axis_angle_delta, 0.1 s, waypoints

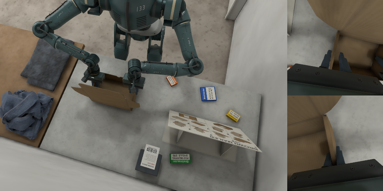R 438 -167 832, 41 -2 -91, -5 -100 0, 9. L 448 83 926, 25 -2 -97, -6 -100 1, 26. Base. Camera 807 235 1951, -32 -9 -94, -21 98 -2

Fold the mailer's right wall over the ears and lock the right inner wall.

right position: 0.3 0.0 -3.8; rotation: -0.45 0.75 0.49 0.3; gripper: 0.7
left position: 0.1 0.0 -0.2; rotation: 0.11 0.99 0.02 0.1
base: 0.0 0.0 0.0
